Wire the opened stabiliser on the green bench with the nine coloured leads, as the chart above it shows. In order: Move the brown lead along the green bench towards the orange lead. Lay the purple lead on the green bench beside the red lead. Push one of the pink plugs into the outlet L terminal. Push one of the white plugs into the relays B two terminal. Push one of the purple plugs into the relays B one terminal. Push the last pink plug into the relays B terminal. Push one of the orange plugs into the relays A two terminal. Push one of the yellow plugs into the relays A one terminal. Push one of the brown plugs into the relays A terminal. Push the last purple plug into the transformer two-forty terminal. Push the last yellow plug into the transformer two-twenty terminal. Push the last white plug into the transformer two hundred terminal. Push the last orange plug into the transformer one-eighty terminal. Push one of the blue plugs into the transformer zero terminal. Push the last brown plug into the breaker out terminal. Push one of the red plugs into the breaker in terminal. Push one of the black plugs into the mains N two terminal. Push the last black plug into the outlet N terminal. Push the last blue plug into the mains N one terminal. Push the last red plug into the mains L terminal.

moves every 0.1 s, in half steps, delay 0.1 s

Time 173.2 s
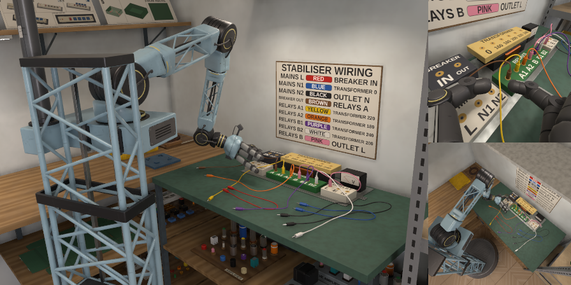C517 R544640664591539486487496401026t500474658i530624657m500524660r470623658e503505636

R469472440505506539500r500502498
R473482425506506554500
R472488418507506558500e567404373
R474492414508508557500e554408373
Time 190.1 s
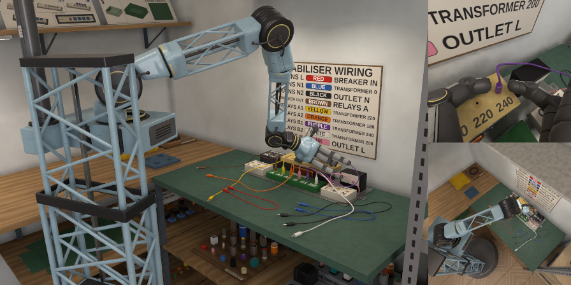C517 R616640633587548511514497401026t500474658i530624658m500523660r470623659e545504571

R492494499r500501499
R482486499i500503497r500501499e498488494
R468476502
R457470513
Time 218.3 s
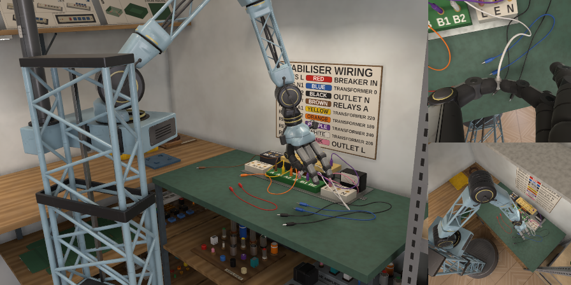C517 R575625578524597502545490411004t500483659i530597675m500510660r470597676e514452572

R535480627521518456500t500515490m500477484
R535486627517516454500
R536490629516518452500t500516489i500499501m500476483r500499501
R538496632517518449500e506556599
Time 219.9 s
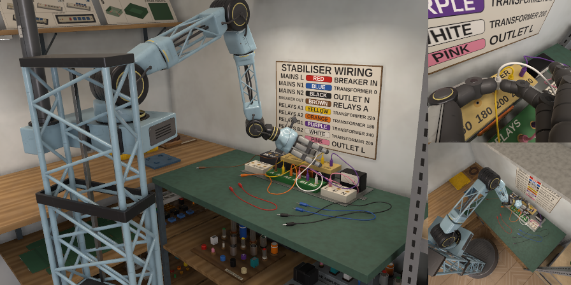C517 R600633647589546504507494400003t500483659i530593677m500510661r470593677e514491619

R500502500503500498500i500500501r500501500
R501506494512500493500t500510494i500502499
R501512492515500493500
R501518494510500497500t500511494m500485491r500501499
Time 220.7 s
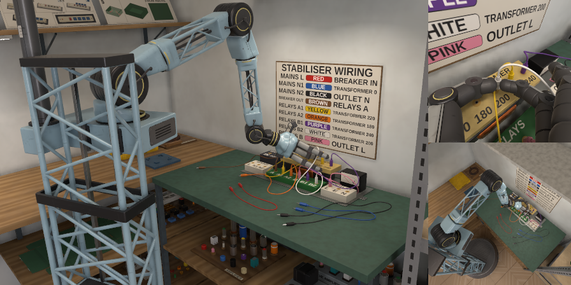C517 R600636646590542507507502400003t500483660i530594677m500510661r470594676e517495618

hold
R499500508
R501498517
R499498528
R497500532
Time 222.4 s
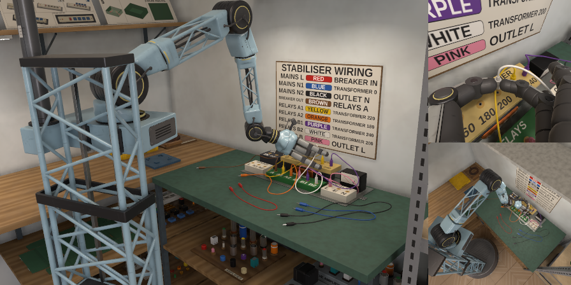C517 R600634648590542507507502400003t500483660i530594677m500510661r470594676e516494618

hold
R500502500499500498500
R498504501498500497500
R497510500
R499512498
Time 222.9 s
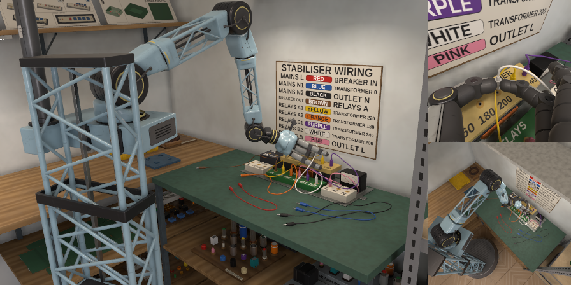C517 R600634648591541507507501400003t500483660i530594677m500510661r470594676e516494619

hold
R500504500
hold
hold
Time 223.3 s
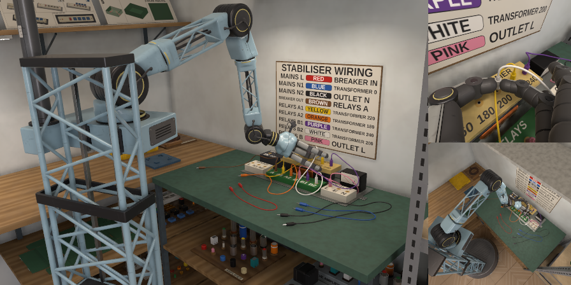C517 R600636648591541507507501400003t500483660i530594677m500510661r470594676e517496619

hold
R500498507
R499498516
R498498524
R498500527
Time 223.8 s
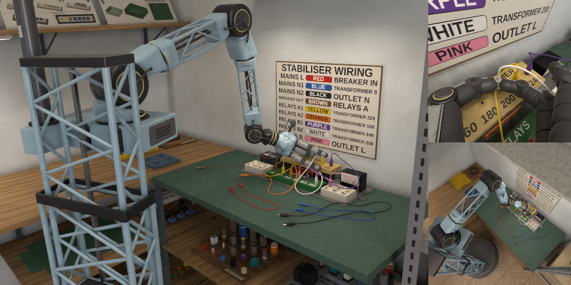C517 R599636650591541507507501400003t500483660i530594677m500510661r470594676e516496620

hold
R499498498
R501490479
R503484468
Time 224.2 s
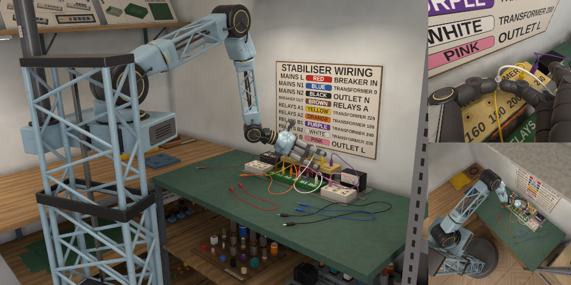C517 R599636652591541507507501400003t500483660i530594677m500510661r470594676e515497621

R501488474
R500496490
hold
hold
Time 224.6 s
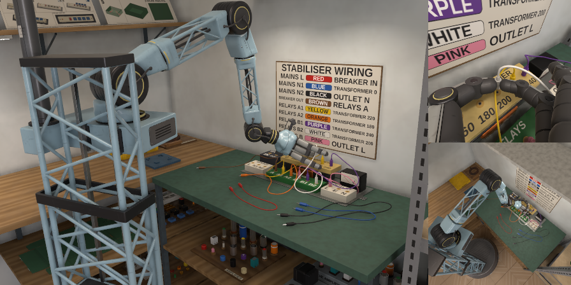C517 R599634648591541507507501400003t500483660i530594677m500510661r470594676e516494619

hold
hold
hold
hold
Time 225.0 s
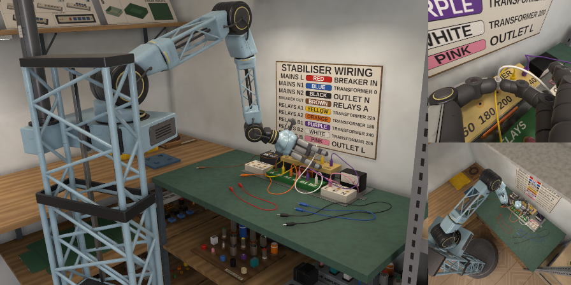C517 R599634648591541507507501400003t500483660i530594677m500510661r470594676e516494619

hold
R489490521
R475480547
R462468575t500511494i500501500m500485491
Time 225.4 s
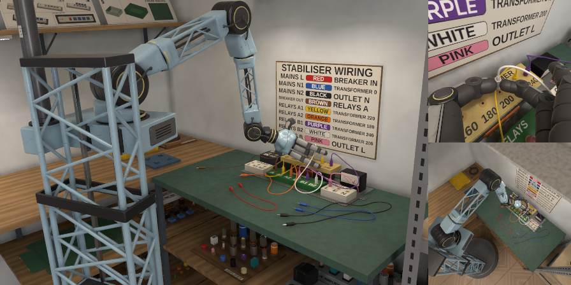C517 R598633651591541507507501400003t500483660i530594677m500510661r470594676e515494619

R455464585t500510494m500486492
R455464585t500511494m500485491
R466470567t500510494m500486492
R498494507
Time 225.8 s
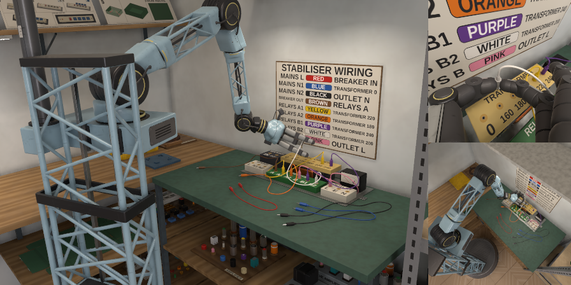C517 R589626667591541507507501400003t500484660i530595677m500510661r470594676e507490625

R530520444
R551534408t500511493m500485490
R548534408t500510494m500486492
R536526429
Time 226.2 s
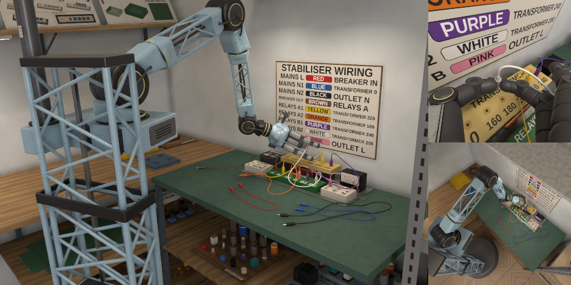C517 R595629657591541506507501400003t500484660i530595677m500510661r470594676e510491623

R524520449
R512510473
hold
R500498500
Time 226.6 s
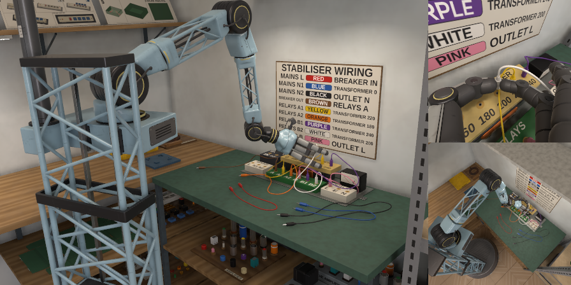C517 R600633648591541507507501400003t500484660i530595677m500510661r470594676e516493619

hold
hold
R500506503
R500512503
R500518503
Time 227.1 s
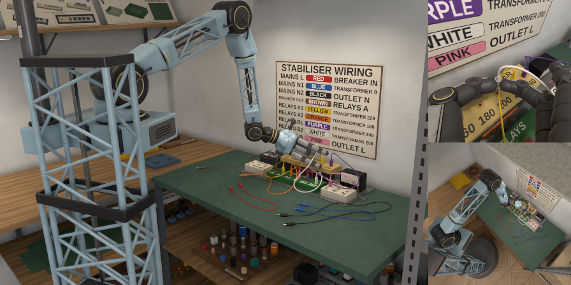C517 R600634648591541507507501400003t500484660i530595677m500510661r470594676e516494619

R500516500
R500510500
hold
R500500500
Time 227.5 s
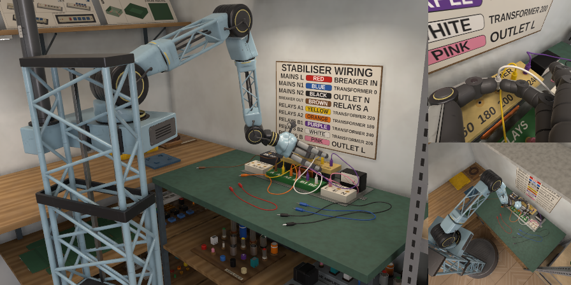C517 R600636648591541507507501400003t500484660i530595677m500510661r470594676e517497620

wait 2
R501500494
R502500486
R503498478
R503498475t500511493m500484490
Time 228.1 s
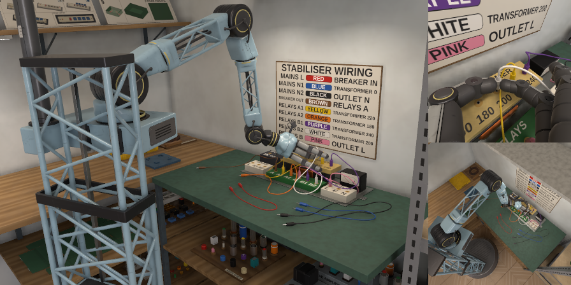C517 R600636647591541507507501400003t500484660i530595677m500510662r470594676e517496619

Rt500510494m500486491
R499498498
R498490517
R496484528
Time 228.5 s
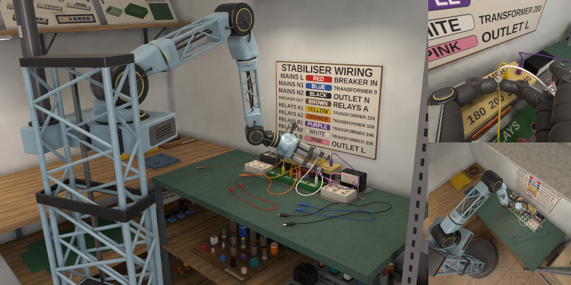C517 R600636644591541507507501400003t500484660i530595677m500510661r470594676e518496618

R497488522
hold
hold
hold
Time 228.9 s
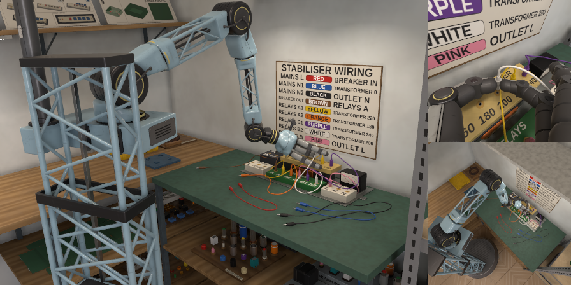C517 R600634648591541507507501400003t500484660i530595677m500510661r470594676e516494619

R499502506
R499504511
R497510510
R498512504
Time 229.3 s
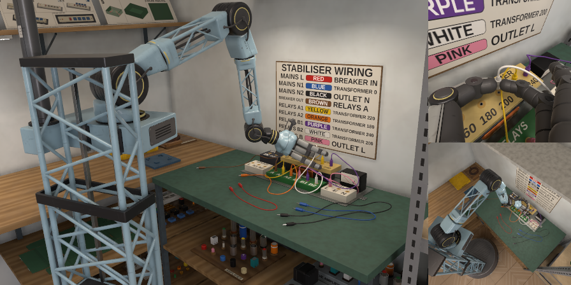C517 R600634649591541507507501400003t500484660i530595677m500510661r470594676e516495619

R500510497
R502504496
R501500492
R501500492
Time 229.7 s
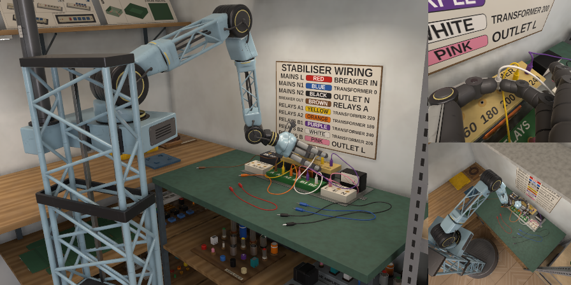C517 R600636649591541507507501400003t500484660i530595677m500510661r470594676e517497620

hold
R499502498
R499506498
R500510500
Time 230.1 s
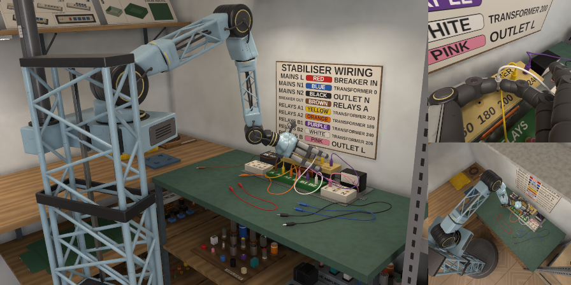C517 R600637648591541507507501400003t500484660i530595677m500510661r470594676e517497619

R500512500
R500514500t500512493m500483490
R500512500t500513492m500481488
R500508500t500515491m500479486
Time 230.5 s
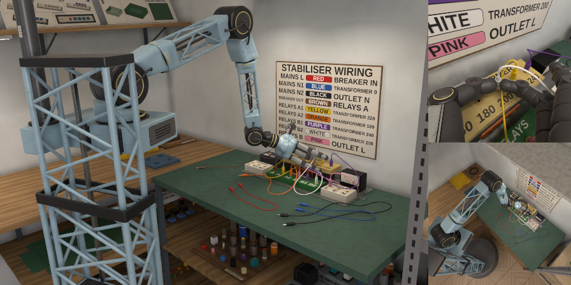C517 R600638648591541507507501400003t500484660i530595677m500510661r470594676e517498620

Rt500516490m500476484
Rt500518488m500474482
Rm500474481r500501500
R500502500t500513491i500508496m500481487r500508496
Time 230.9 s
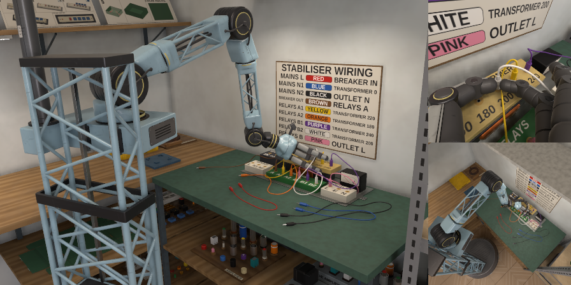C517 R600639648591541507507501400003t500484660i530595677m500510661r470594676e517499620

R500500500500500503500t500504496i500520488m500496495r500520489
R503498500498500507500t500497498i500521487m500507498r500522487
R506498501497500510500t500496499i500516489m500509499r500522485
R511498501495500516500t500495499i500513490m500509500r500518485
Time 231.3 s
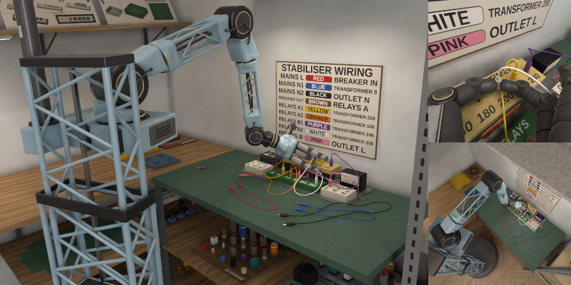C517 R600639648590543507507500400004t500484658i530611668m500511660r470611668e517498619

R514500502493500520500t500497500i500510492m500504501r500514487
R508500501494500515500r500511489
R503498500496500508500
hold
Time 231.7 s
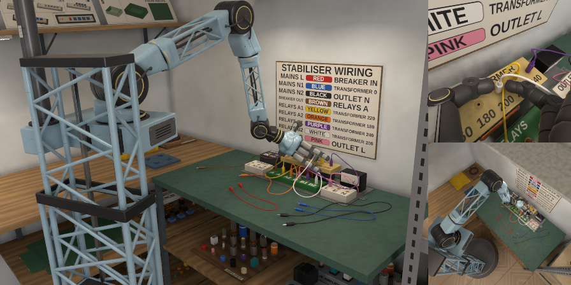C517 R602639648585552505507497400016t500479658i530624657m500519660r470627655e518493617

Rr500503497
Rr500502499
Rr500501500
Rr500499501
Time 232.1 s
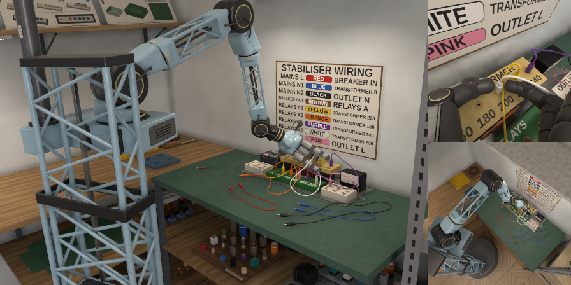C517 R602639649584554505508497400016t500479658i530625657m500519660r470630652e518493616

R499500498t500501500r500498502
Rr500498502
Rr500498502
Rm500499500r500498503
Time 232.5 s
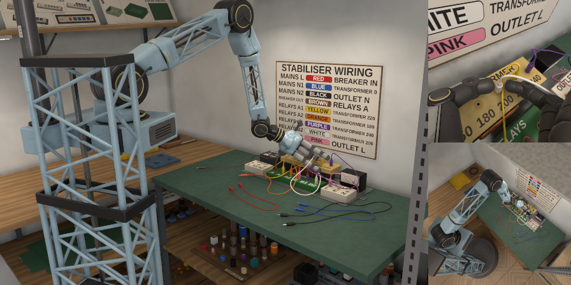C517 R602639648584554504508496400016t500480658i530625657m500518660r470628654e518493616

Rt500504500m500496500
Rt500505500m500495500r500498502
Rm500495500r500499501
Rt500499500m500495500
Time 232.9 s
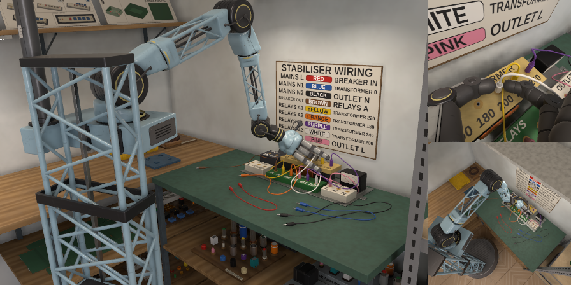C517 R602639648584554504508496400010t500482658i530625657m500516660r470624657e517493617

Rt500503498i500498502m500493496r500499501
Rt500510494i500493506m500484490r500496504
Rt500516491m500477484r500492507
Rt500516491i500492506m500477485r500491508
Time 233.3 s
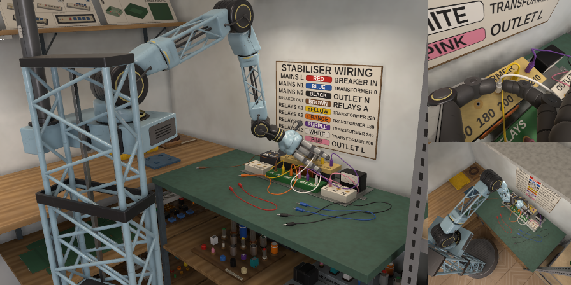C517 R602639648584554504508496400007t500483658i530623659m500513660r470624658e517493617

Ri500492506r500491507
Ri500492506r500491507
R500504500i500492505m500476485r500492506
R499510498i500492505r500493505
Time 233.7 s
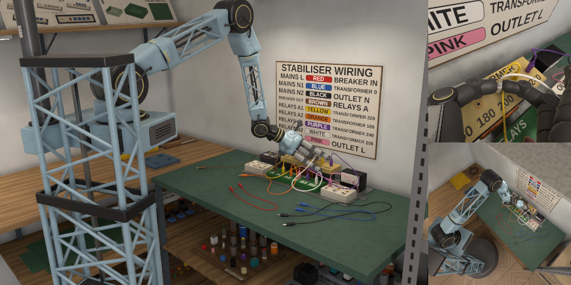C517 R602639648584554504507496400005t500485657i530613666m500513659r470614666e517493617

R497516500i500492505r500496502
R497520500i500492505
R497520500i500492504r500499500
R497520500r500495503
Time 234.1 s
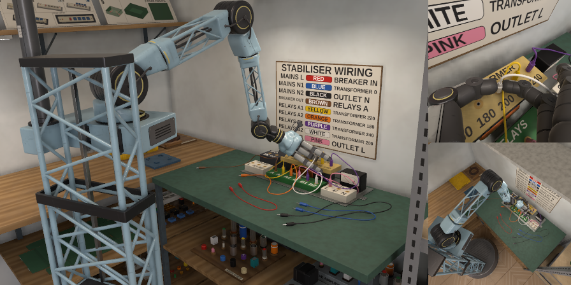C517 R602640649584553504507497400005t500485656i530602673m500513659r470607670e518494617

R499516498i500496502r500493504
Ri500496502
hold
Rr500497501
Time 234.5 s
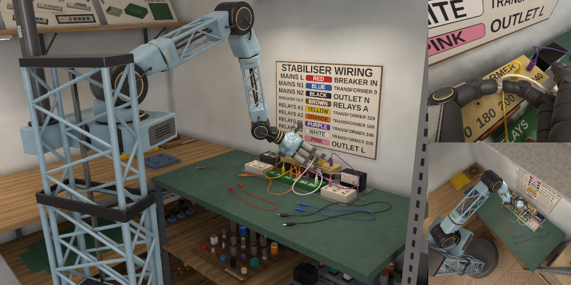C517 R602641649584553504507497400005t500485656i530597676m500513659r470601674e518495617

hold
R497508500r500497501
R497502500r500496501
R497498500
R497496500
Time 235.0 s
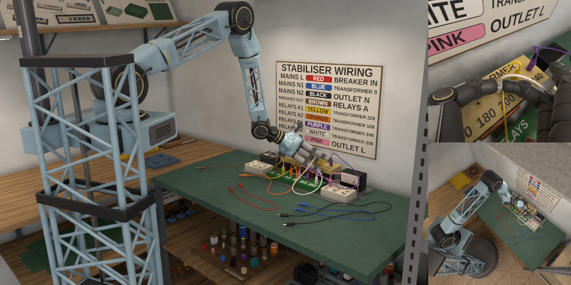C517 R602640649584554504507497400005t500485657i530595677m500513659r470595676e518494617

R499496498
hold
hold
Ri500501499m500477485r500501500
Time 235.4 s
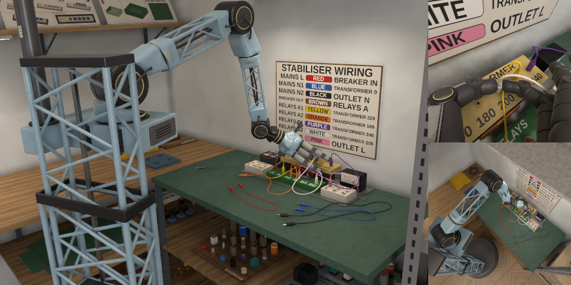C517 R602640648584554504507496400005t500485657i530595677m500513660r470594676e518494617

R497500500t500506496i500510495m500487492r500510496
Rt500493501i500517491m500504498r500519490
R497498500t500487501i500522487m500513500r500522487
R497496500t500486502i500516489m500515501r500518488
R493494500t500489501i500511491m500513502r500513490
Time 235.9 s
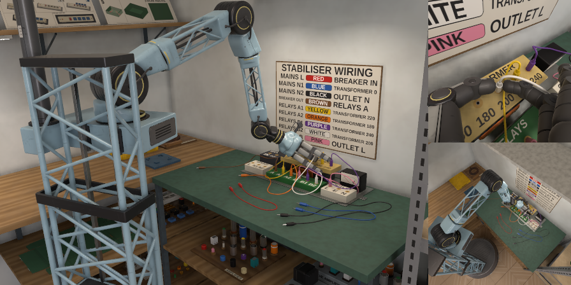C517 R602640648584554504507496400014t500480657i530611668m500516658r470611667e518494617

R481486502t500495500i500505495m500505501
R471476505t500499499i500508493m500501500r500506494
R461466515r500506494
R454460525
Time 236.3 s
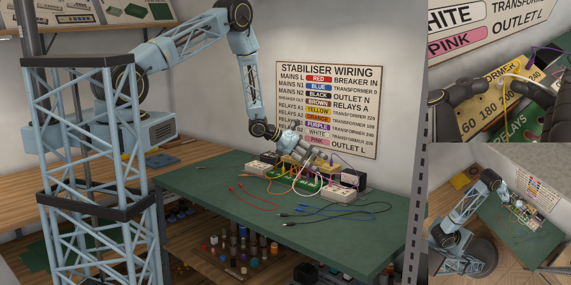C517 R598637649584554505508497400034t500470658i530618663m500528660r470622660e516491617

R446454539r500503497
R440450543i500504496
R436450532499500506500
R433452514501496514500r500503497
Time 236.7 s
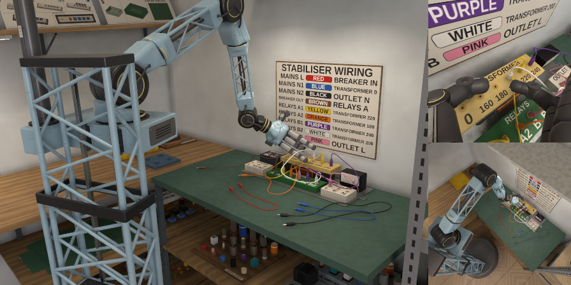C517 R587628656584554505508497400034t500471657i530622659m500528660r470621660e508482620

R428464498507490532500
R423480491514484547500i500504496r500503497
R425492487517480552500r500503497e506422410
R426502486520478553500r500503497e508440416
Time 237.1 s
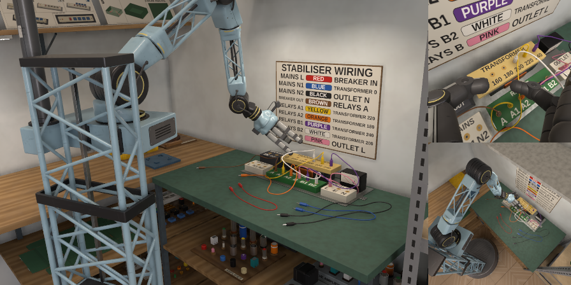C517 R572621657572569513514503401034t500471657i530622659m500527660r470620661e504466610

R429510486518478549500r500503497e519458420
R432514484515476546500r500503497e535478415
R431518482507474545500r500506494
R422524484497470548500
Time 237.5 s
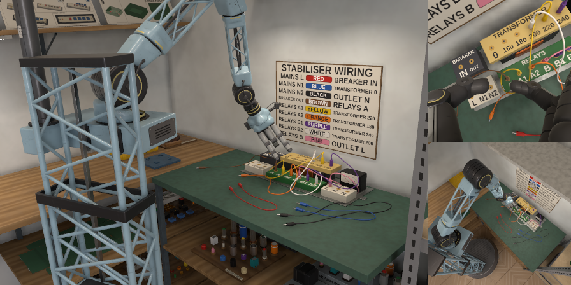C517 R556623655542585531525522406034t500471657i530622659m500527660r470618663e507457594

R423528488489470544500
R433528491482474536500
R445524494476480528500e466506567
R452522497473482524500e455510585
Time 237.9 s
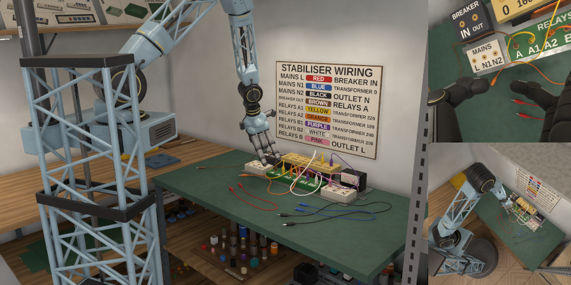C517 R540628652511595529536524410034t500471657i530622659m500527660r470619662e510457591

R455526497467482520500e451520593
R452530497462482519500e450534599
R449538496455482520500e449550607
R446542499451482522500
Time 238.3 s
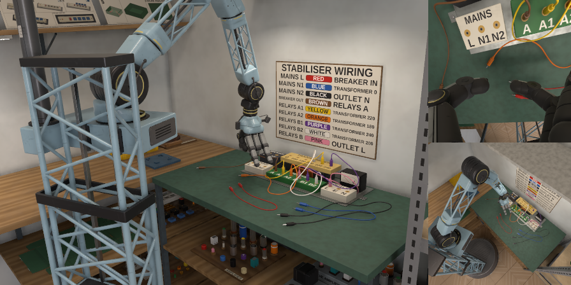C517 R530634651494599509545511411034t500471657i530622659m500527660r470619662e500460608

R447554500453484524500
R450568503458486524500
R462574504472490519500
R483568508487494510500
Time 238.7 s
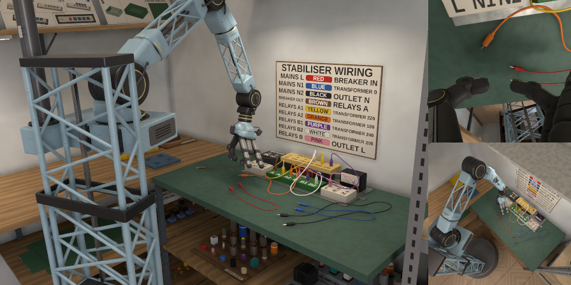C517 R518644650479595476555491417034t500471657i530622659m500527660r470619662e494477628

R498548507497498502500
R501522504
hold
hold
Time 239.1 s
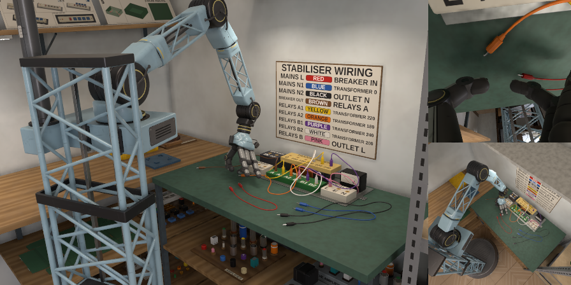C517 R516655651475592470557489419034t500471657i530622659m500527660r470619662e495488635

hold
R514504512500502500500i500503497m500499500
R528508524500506500500t500503499i500501499m500495498r500504496
R535512529500506500500t500501501i500503497m500499500r500506495
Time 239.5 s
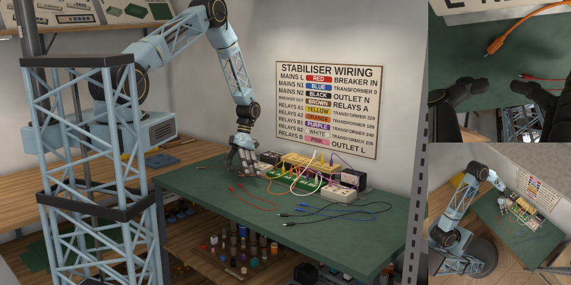C517 R517655652475592470557489418033t500471657i530622660m500527660r470619662e495489635

R535510529500506500500t500502500i500503497m500497499r500505495
R533508530500506500500t500504499i500500499m500493498r500502498
R531512527500506500500t500499500i500504496m500499500r500503497
R521518517t500500501i500503497m500502501
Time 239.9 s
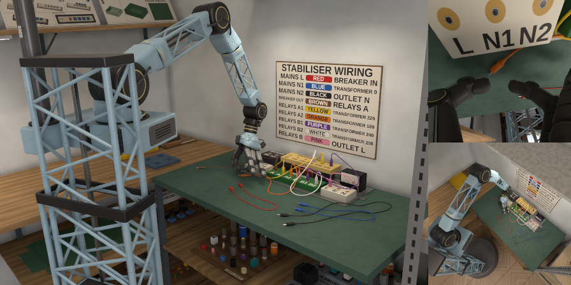C517 R524657658474592471553488416027t500473657i530620661m500523659r470622659e498495636

R508524507t500499501i500507494
R501520502
R500514500i500505496
R499508498i500502498
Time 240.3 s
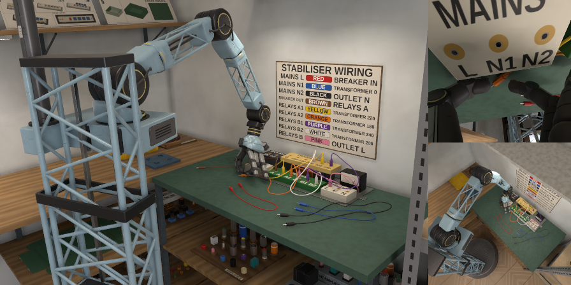C517 R526661661473592471552488415029t500473658i530622659m500525660r470624657e500500637

Ri500501499
hold
hold
Rt500504500m500497500
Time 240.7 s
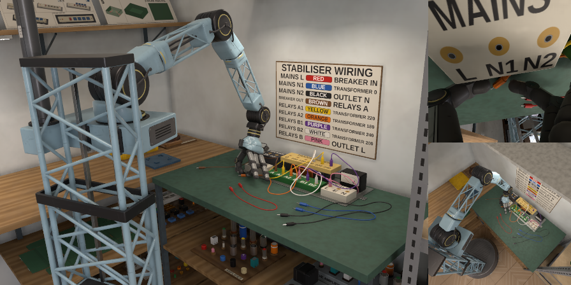C517 R526662661473592471552489415029t500473658i530624657m500525660r470624657e500501637

Rt500505500m500496500
Rt500505500m500496500
Rt500504500m500496500
Rt500503500m500496500
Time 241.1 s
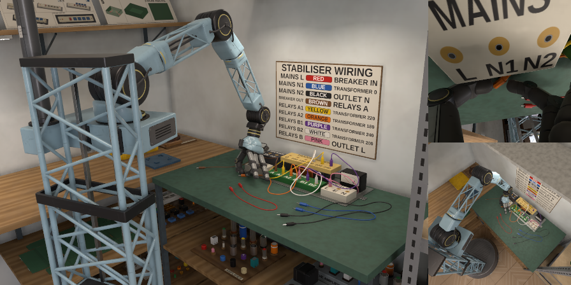C517 R526662661473592471552489415021t500477658i530625657m500521660r470624657e500501637

Rt500503500m500496501
Rt500503500m500496501
Rt500504500m500495500
Rt500504500m500494500
